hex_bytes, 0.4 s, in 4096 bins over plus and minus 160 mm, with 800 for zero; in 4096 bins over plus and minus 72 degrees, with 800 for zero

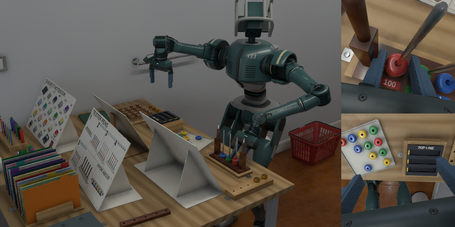R -51 688 2059, 1 100 0, -76 0 65, 110. L 292 938 1727, -54 70 -47, -66 -1 75, 35. Base. Camera 994, 0 38 92, 100 1 0

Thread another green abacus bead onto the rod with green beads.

8008008008008008000007589425347EA7F9828AEE800800800
